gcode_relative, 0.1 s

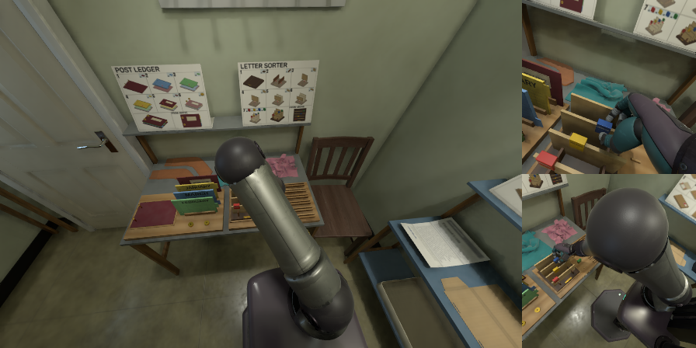R 561 148 161, 14 39 -91, 99 -1 14, 11, tips 15 28 125, 15 66 125, 7 43 70, -9 39 64, -21 38 58. Base. Camera 21 148 867, 66 -6 -75, -9 -100 0

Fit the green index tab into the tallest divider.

G91 G1 X-1.9 Y-4.3 Z8.2 A-0.1 B-0.2 C0.0 S10.6
